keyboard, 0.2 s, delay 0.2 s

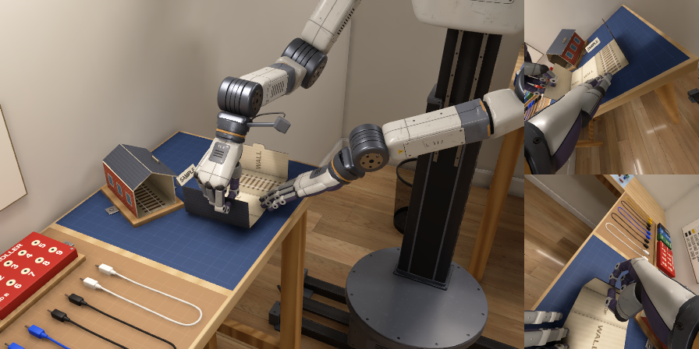R -75 631 851, 4 100 8, -49 9 -87, 0, tips 18 40 105, 22 53 107, 6 45 63, -10 43 56, -22 42 51. L 101 699 915, -2 100 -1, 95 2 -32, 31, tips 56 -104 74, 27 -145 95, 4 -155 100, -18 -145 97, -40 -123 85. Base. Camera 1533, 0 55 84, 100 1 0

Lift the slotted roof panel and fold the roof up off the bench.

R> d5 r11 w12 k6 j3 L> x15
